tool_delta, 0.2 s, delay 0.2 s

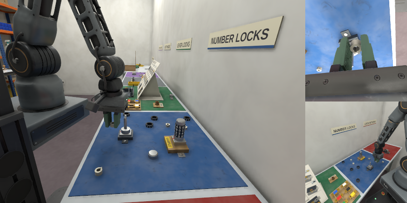R -128 240 458, 0 100 0, -100 0 8, 19. Base. Camera 338, 2 32 95, 100 -5 0

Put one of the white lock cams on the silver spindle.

R484492480500499401481
